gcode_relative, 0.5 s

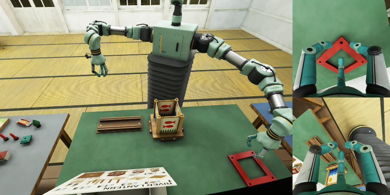R 437 -368 251, 0 0 -100, -88 47 0, 22, tips 0 -19 147, 17 9 146, -16 9 146. L 446 646 52, 0 0 -100, -39 92 0, 53, tips 0 34 146, 30 -17 146, -30 -17 146. Base. Camera 1023 265 763, -66 -33 -67, -44 90 0

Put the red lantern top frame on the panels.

T1 G91 G1 X0.0 Y0.0 Z0.0 A0.0 B0.0 C0.0 S22.4
T2 G91 G1 X-1.3 Y-0.5 Z-30.3 A0.0 B0.0 C0.0 S36.9
T2 M100 (thumb) 0.0 -8.0 0.0
T2 M100 (index) -5.5 2.5 0.0
T2 M100 (middle) 5.5 2.9 0.0
